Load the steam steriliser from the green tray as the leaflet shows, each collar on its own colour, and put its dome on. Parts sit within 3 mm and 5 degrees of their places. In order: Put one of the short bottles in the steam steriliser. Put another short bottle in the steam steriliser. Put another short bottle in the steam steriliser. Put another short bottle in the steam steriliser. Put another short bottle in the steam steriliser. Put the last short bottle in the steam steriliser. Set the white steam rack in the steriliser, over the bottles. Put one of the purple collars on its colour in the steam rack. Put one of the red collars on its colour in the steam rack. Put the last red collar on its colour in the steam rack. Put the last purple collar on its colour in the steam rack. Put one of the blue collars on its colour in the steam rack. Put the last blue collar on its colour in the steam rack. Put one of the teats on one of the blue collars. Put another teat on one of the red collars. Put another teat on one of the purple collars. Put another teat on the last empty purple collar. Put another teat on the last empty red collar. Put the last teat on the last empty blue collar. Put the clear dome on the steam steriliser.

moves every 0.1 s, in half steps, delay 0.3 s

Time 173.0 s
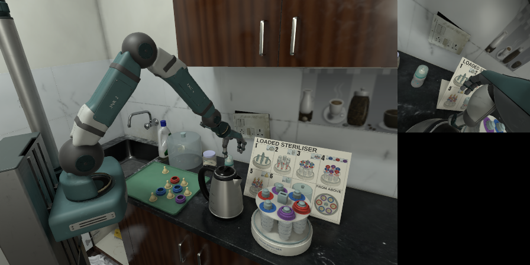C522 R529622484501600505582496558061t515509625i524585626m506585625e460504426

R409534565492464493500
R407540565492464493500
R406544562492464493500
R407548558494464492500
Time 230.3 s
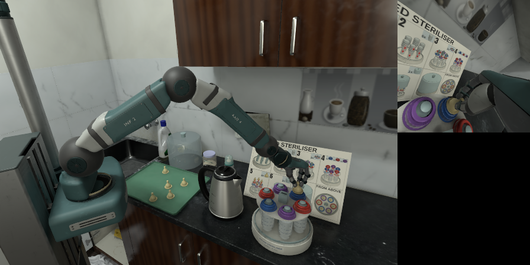C522 R590633433515599503597484520004t515537625i524556626m507557626e490528408

hold
hold
R500494500
R500488500
R500484500
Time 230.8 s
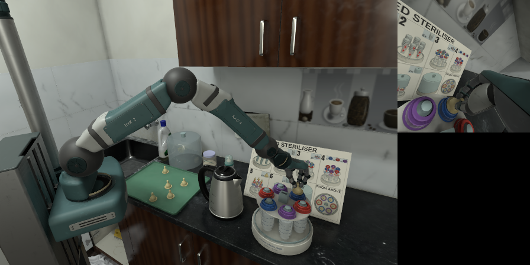C522 R590633433515599503597484520004t515537625i524556626m507557626e490528408

R500486500
R500490500
hold
hold
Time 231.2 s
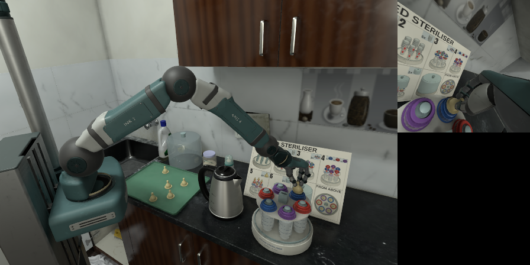C522 R590631433516599503597484520004t515537625i524556626m507557626e489527408

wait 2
R500508500
R498514499
R498516499
R498514499
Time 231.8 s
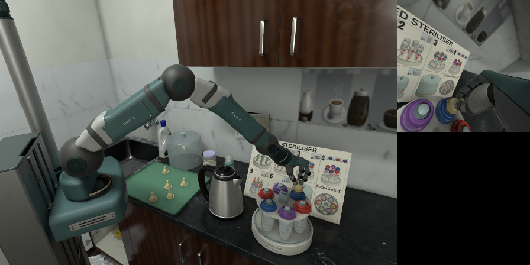C522 R590631433515599503597484520004t515537625i524556626m507557626e489527408

hold
R500502500
hold
hold
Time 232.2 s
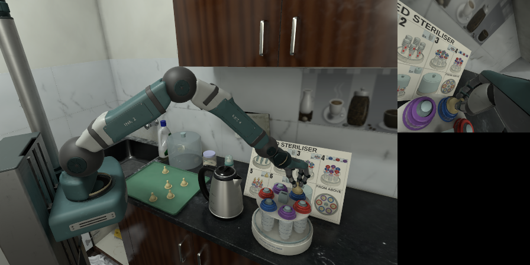C522 R590633433515599503597484520004t515537625i524556626m507557626e490528408

hold
Rt501502500i500499500m500499500
R500498500t501500500i500499500m500499500
Rt500498500i500502500m500502500
Rt500496500i500505500m500505500
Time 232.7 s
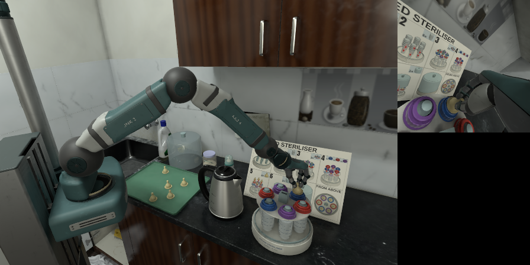C522 R590633433515599503597484520005t515537625i524556626m507557626e490528408

Rt500491499i500509499m500510499
Rt500493500i500507500m500506500
Rt500496499i500503500
hold
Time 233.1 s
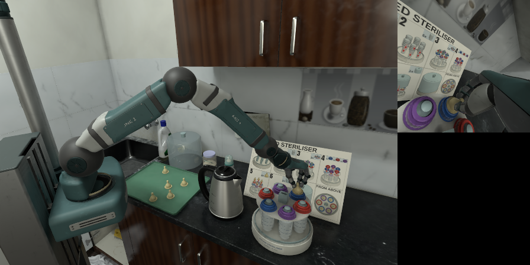C522 R590633433515599503597484520013t515533625i524561626m507562626e490528408

R500498500t500501500m500499500
R500488500
R499474502t500499500i500501500m500500499
R494462517500496500500t500499500m500501500
R486458537500492500500
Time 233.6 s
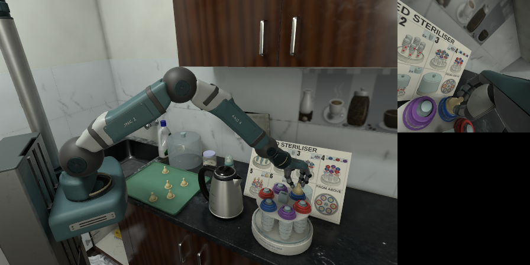C522 R590633433515599503597484520020t515529625i524564626m507564626e489527408

R473468565500488500500
R460484586500486500500
R448496595500484500500
R444502595500482500500
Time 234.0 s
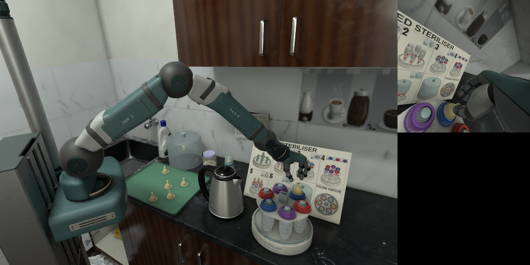C522 R587625440516599504596484525021t515529625i524565626m507565626e486522411

R437508591499482502500
R434512588499482502500
R430514587502482501500
R425516583502484501500
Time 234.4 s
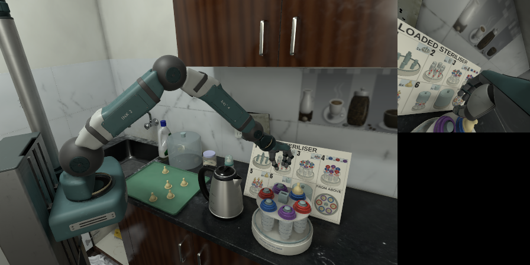C522 R577625457515599505592484535021t515529625i524565626m507565626e481520418

R420518577500482500500
R418520572500482500500
R415522567500482500500
R412522564499484502500
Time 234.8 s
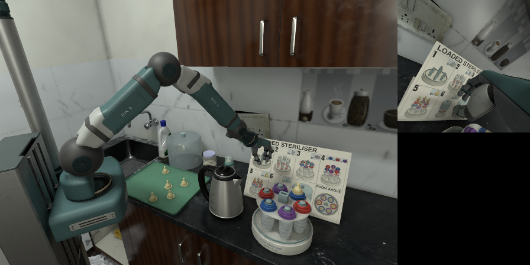C522 R563628474514599507587484546021t515529625i524565626m507565626e476518425

R407524558499484502500
R405524553502482501500
R402526548500482500500
R402528544500482500500
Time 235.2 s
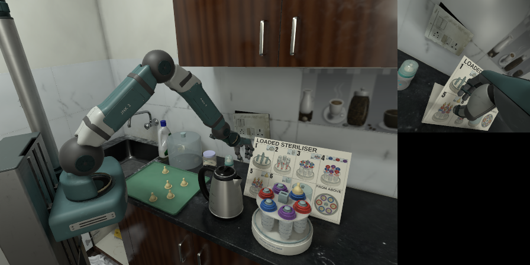C522 R543633489513599509580485558021t515529625i524565626m507565626e471516432

R400530537499482502500
R398532530499484502500
R395532525502484501500
R395532518502482501500
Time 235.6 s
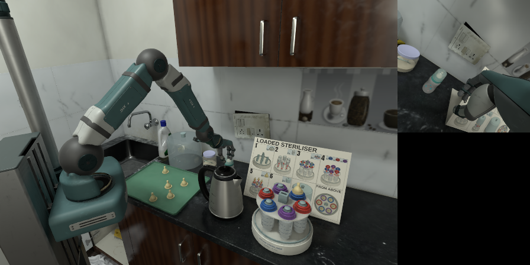C522 R525638497512599510572484567021t515529625i524565626m507565626e465516438

R395534512500482500500
R395534506499482502500
R395536499499484502500
R397536494499482502500
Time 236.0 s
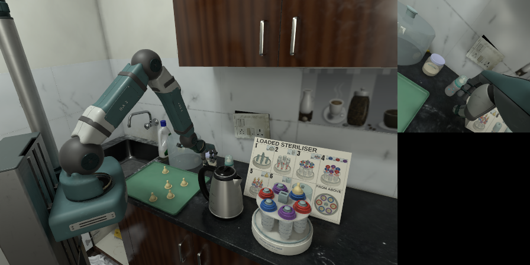C522 R504645501511599512563484576021t515529625i524565626m507565626e459517444

R397538487500482500500
R399540482500484500500
R401544474499484502500
R407546470499484502500
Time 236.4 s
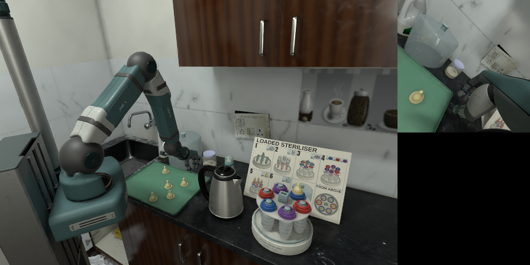C522 R482652500509599513553485583021t515529625i524565626m507565626e454519451

R419546470500486500500
R435544473502488501500
R458536480
R477528488499496502500
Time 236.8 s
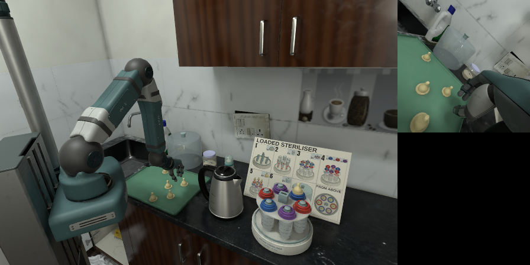C522 R463661495507599514543485589021t515529625i524565626m507565626e449527459

R490516497
hold
hold
hold
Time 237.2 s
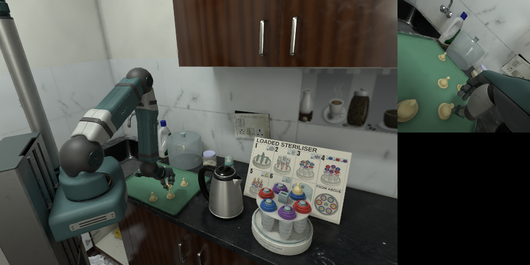C522 R455669491506599514539485591021t515529625i524565626m507565626e448533464

hold
R500508500
R500516500
R501526498
R500532500
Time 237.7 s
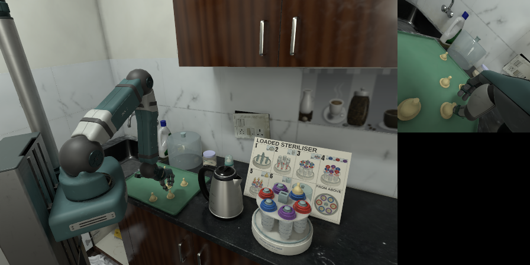C522 R455669491506599514539485591021t515529625i524565626m507565626e448534464

R500528500
R500520500
R501510498
R501504498
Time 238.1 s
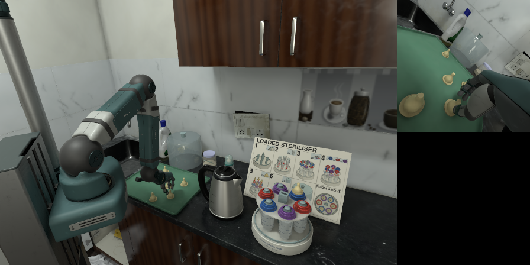C522 R455675491506599514539485591021t515529625i524565626m507565626e449540466

hold
Rt500506500i500494500m500494500
hold
Rt500506500i500494500m500494500
Rt500505500i500494500m500494500
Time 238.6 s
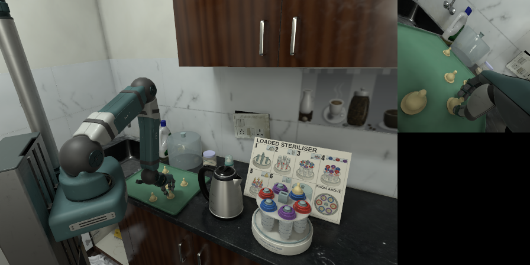C522 R455676491506599514539485591021t515529625i524565626m507565626e449541467

Rt500505500i500494500m500494500
Rt500505500i500493500m500494500
Rt500503499i500498499m499498499
hold
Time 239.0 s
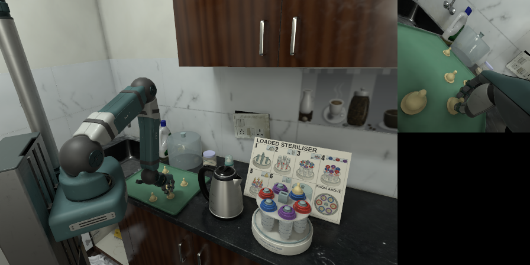C522 R455676491506599514539485591006t515536625i524556626m507556626e449541467

Rt500503498
hold
Rt500503499
hold
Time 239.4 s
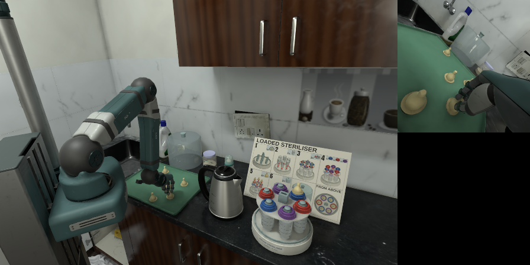C522 R455676491506599514539485591004t515536625i524555626m506556626e449541467

hold
R500486500
R502470501
R509454505500502500500
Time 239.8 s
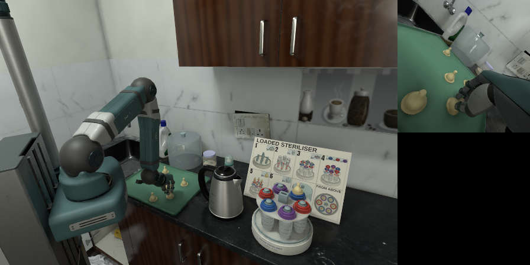C522 R455676491506599514539485591004t515537624i524555625m506556626e449541467

R522442511500504500500
R544436519500508500500
R568434524500512500500
R584436525500516500500
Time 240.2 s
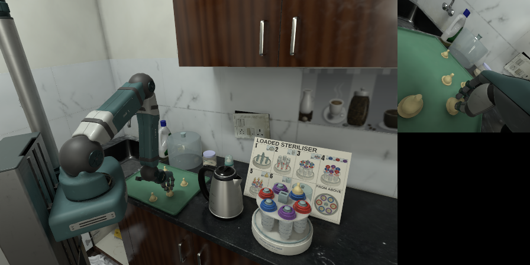C522 R456669492506599514540485590004t515537624i524555625m506556626e448532463

R593438524500518500500
R595440518500518500500
R599442513500518500500
R601446506501518498500
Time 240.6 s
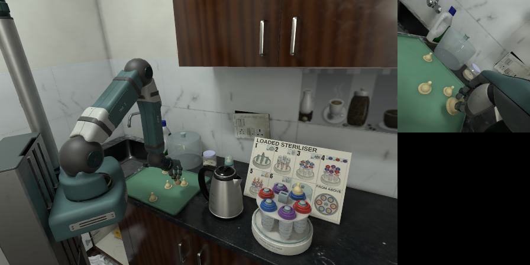C522 R470656497507599513548485586004t515537624i524555625m506556626e452519453

R602450502501516498500
R602452495498518499500
R602452489500518500500
R603454481501518498500
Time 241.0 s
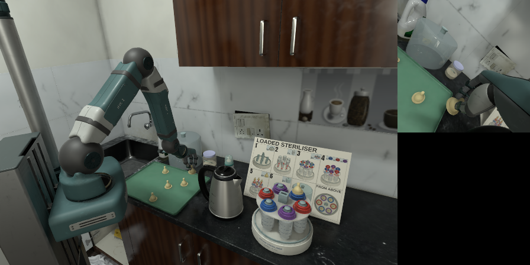C522 R491644499509599513559484579004t515537624i524555625m506556626e456513443

R605458475501518498500
R605460469500518500500
R602462464500518500500
R600464457500518500500
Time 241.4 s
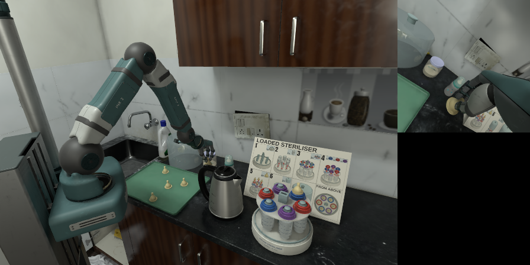C522 R512634497511599511569484571004t515537624i524555625m506556626e460510436

R598468450500518500500
R596470443501518498500
R594472438501518498500
R589476432500518500500
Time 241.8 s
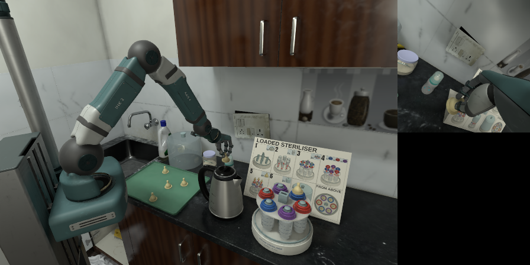C522 R533627490512599510578485561004t515537624i524555625m506556626e465510430

R587478427500518500500
R584482422500518500500
R580484417500518500500
R575486411501518498500
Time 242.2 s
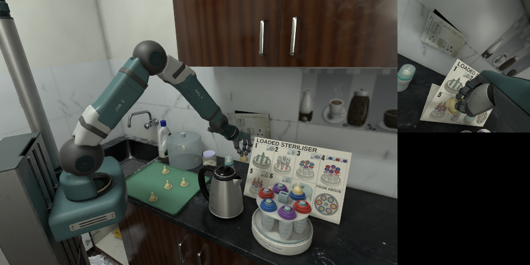C522 R554621475513599508586485548004t515537624i524555625m506556626e470511423

R570490407501518498500
R565494403500518500500
R559496402500518500500
R554500398500518500500
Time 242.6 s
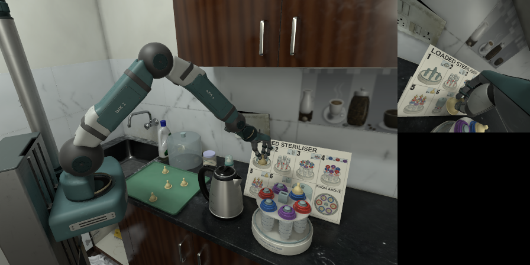C522 R568618460514599506591484538004t515537624i524555625m506556626e475512416

R549506396500518500500
R543514394501518498500
R538522397501518498500
R528534408500516500500
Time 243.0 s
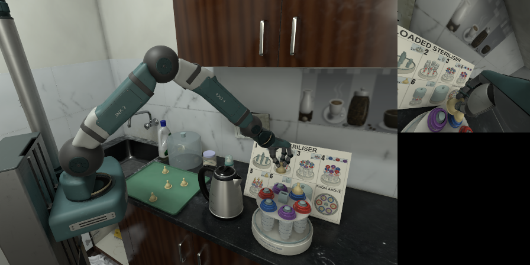C522 R581618437515599504596485523004t515537624i524555625m506556626e480515409

R518540426498512499500
R509540452
R506532477500504500500
R501518490500502500500
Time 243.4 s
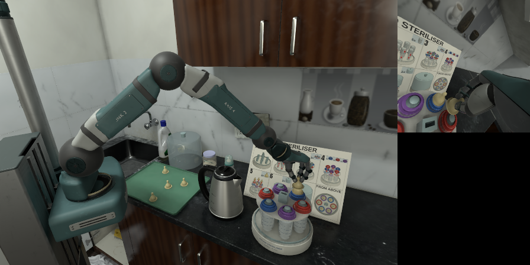C522 R587623420515599502598485513004t515537624i524555625m506556626e485520402

hold
R498500499
hold
hold
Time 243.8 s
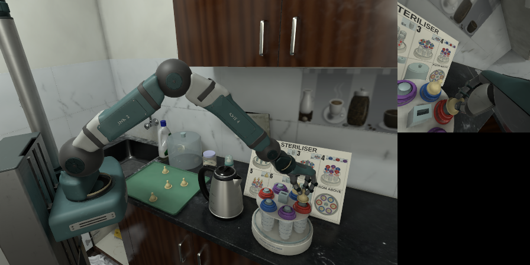C522 R588629416515599502598485511004t515537624i524555625m506556626e487522401

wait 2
R502506501
R505512504
R503518503
R502520501
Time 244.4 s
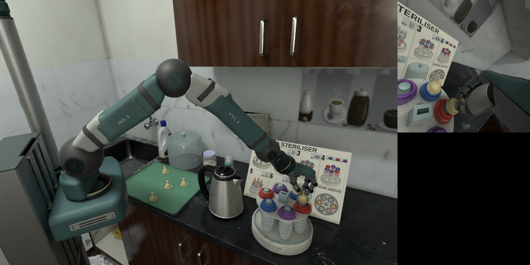C522 R588629416515599502598485511004t515537624i524555625m506556626e487522401

R500518500
R500514500
R500510500
hold
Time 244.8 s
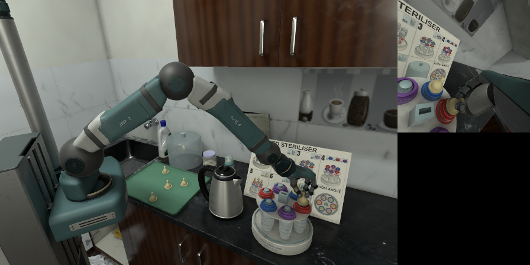C522 R589633416515599502598485511004t515537624i524555625m506556626e489525401

hold
hold
hold
R500498500t500501500
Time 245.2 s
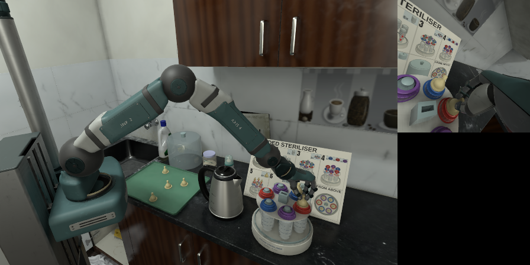C522 R589634416515599502598485511004t515537624i524555626m506556626e490526401

Rt500501500i500499500m500499500
R500498500t500498500i500502500m500502500
Rt500496500i500505500m500505500
Rt500492500i500509500m500509500
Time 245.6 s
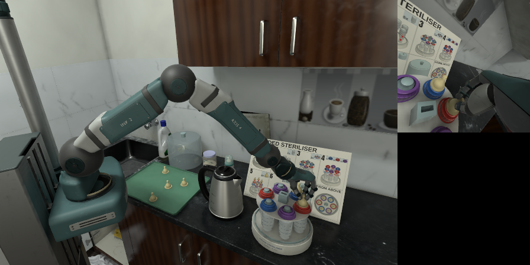C522 R589634416515599502598485511004t515536625i524555626m506556626e489526401

Rt500494500i500507500m500507500
Rt500497500
R500498500
R500488500m500500499
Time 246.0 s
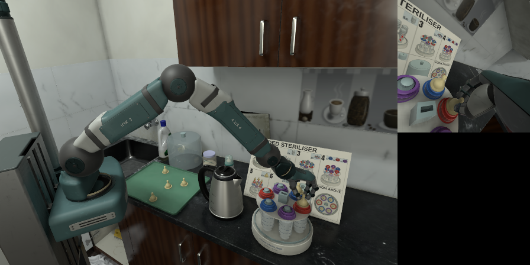C522 R589634416515599502598485511018t515530625i524563626m506564626e489525401

R497476501t500499500
R487460513500498500500i499501500
R475450525500494500500
R456448545500492500500
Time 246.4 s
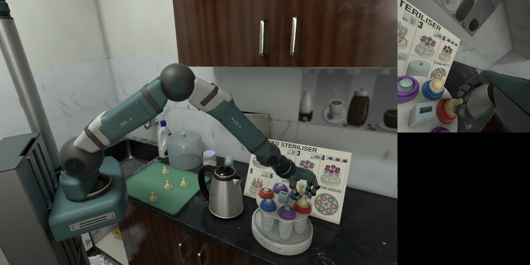C522 R589631416515599502598485511020t515529624i524564625m506564625e488524401

R440454562500488500500
R432462574500486500500
R428470578500484500500
R428476580499484502500
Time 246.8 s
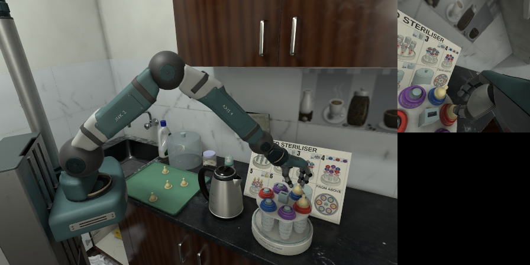C522 R580621425516599503597484517021t515529624i523565625m506564625e481514404

R427480581499482502500
R427486581499482502500
R425492583500482500500
R425498583502482501500
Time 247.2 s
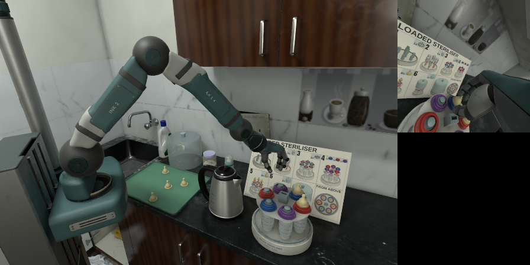C522 R563615443515599504594484530021t515529624i523565625m506564625e471506409

R423502582501480503500
R423508580499480502500
R423510580500480500500
R422514580502480501500
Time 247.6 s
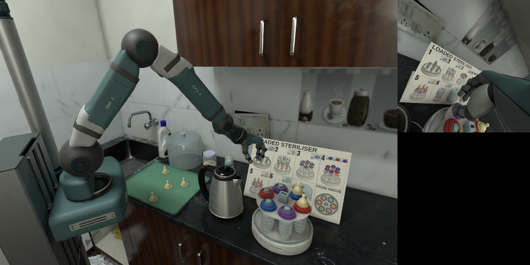C522 R550615457514599506590484541021t515529624i523565625m506564625e464502414

R420518579500480500500
R420524577499478502500
R421528575499478502500
R420534573502480501500
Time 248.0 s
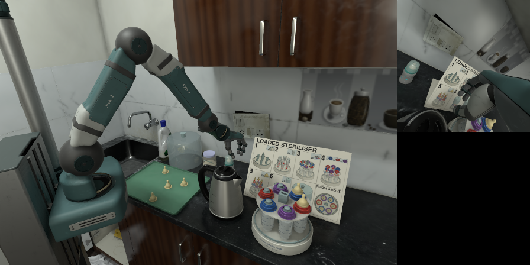C522 R532618475513599509582484556021t515529624i523565625m506564625e459501420

R420536571502480501500
R419540568500478500500
R418546564500478500500
R419550562502480501500
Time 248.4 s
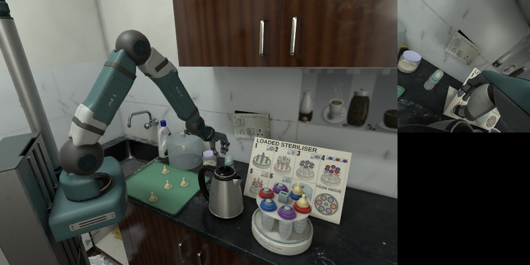C522 R518624488512599510574484566021t515529624i523565625m506564625e457503428

R422552559502482501500
R423556557500480500500
R422562552500480500500
R422566546499482502500
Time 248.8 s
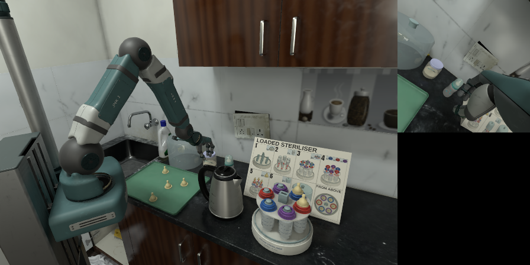C522 R500636502510599512562484577021t515529624i523565625m506564625e455509439

R425570543501484503500
R429574538502484501500
R431576532502484501500
R439572526500486500500
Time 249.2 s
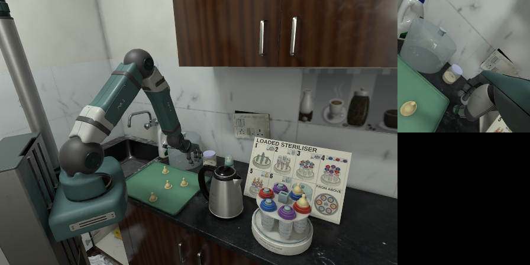C522 R486648510508599513552485584021t515529624i523565626m506564625e453518451

R450566517500490500500
R467550510502494501500
R482536505502496501500
R491518503
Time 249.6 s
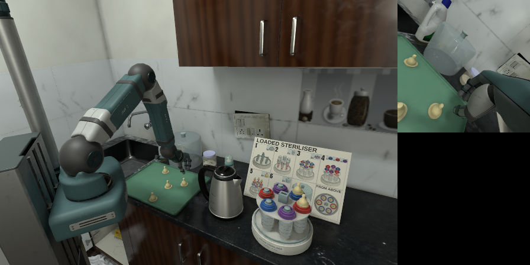C522 R473665516507599513543485589021t515529624i523565625m506564625e451531461

hold
hold
hold
hold
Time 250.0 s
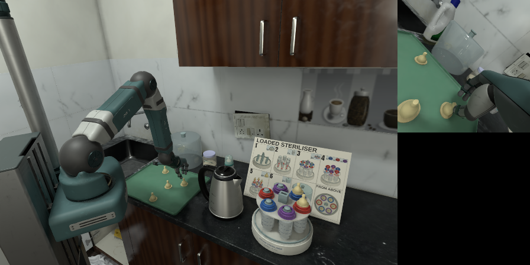C522 R471669516507599514542484589021t515529624i523565626m506564625e451535464

R500508500
R501516498
R501526498
R500532500
R500528500
R501520498
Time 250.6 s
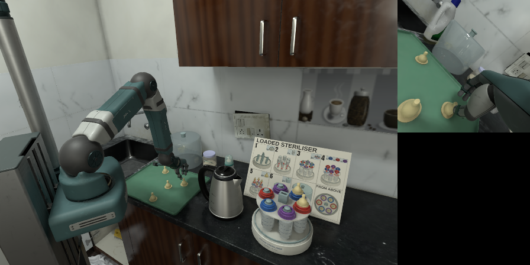C522 R471671516507599514542484589021t515529624i523565626m506564625e451538465

R502510501
R500504500
hold
Rt500506500i500495500m500496500
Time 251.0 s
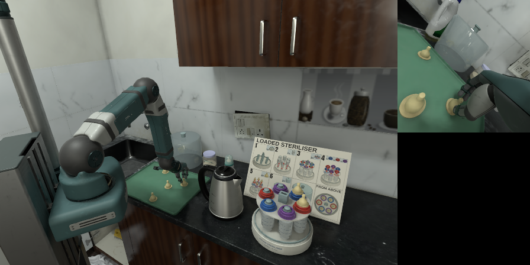C522 R471676516507599514542484589021t515529624i523565626m506564625e452542466

hold
Ri500494500m500496500
Rt500505500i500494500m500496500
Rt500505500i500494500m500496500
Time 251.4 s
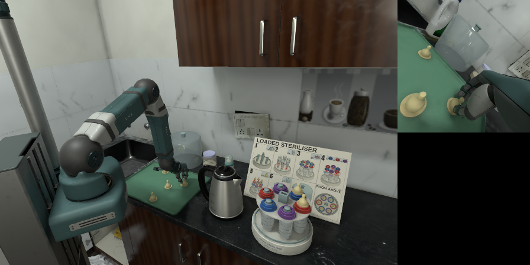C522 R471676516507599514542484589014t515533625i523562626m506562625e452542466

Rt500505500i500494500m500496501
Ri500494499m500496500
Rt500503499i500498499m500499499
hold
